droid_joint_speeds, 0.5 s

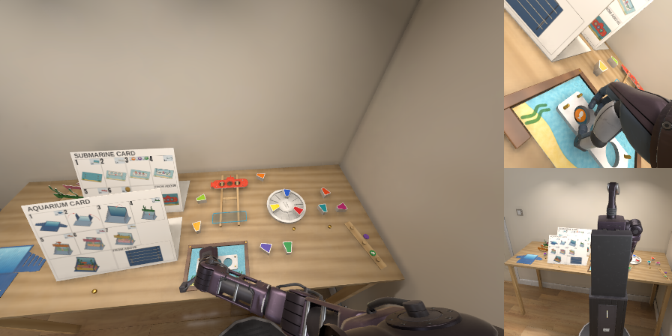R joints 13 0 -60 74 -21 -60 61, 391 97 9, 0 -1 -100, 99 13 0, 20, tips 14 15 91, 14 59 92, 5 37 60, -8 35 52, -18 33 47. Torso joints 841. Base. Camera 129 -18 764, 68 -14 -71, -21 -98 0

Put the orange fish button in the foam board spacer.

[0.00, 0.00, 0.00, 0.00, 0.00, 0.01, 0.00, 0.79, 0.002, 0.009, 0.001, 0.000, 0.000, 0.000, 0.000, 0.000, 0.000, 0.000, -0.003, 0.006, 0.001, -0.003, 0.003, 0.000, 0.000, 0.000, 0.000]
